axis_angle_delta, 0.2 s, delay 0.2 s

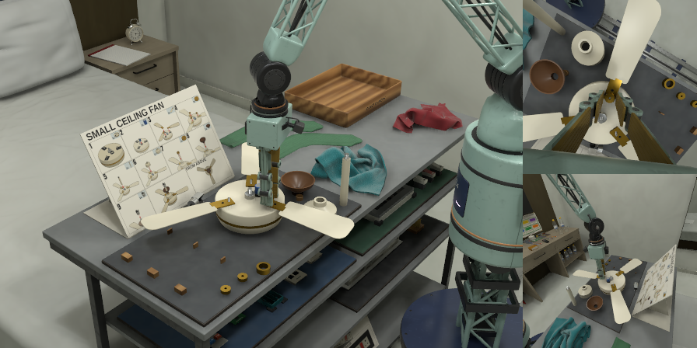R 681 187 916, 0 0 -100, 29 96 0, 31. Base. Camera 627 1719 1885, 4 -86 -51, -100 -5 0

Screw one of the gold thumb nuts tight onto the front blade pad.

rotation: 0.03 0.00 1.00 0.1; gripper: 1.8
base: 0.0 0.0 0.0
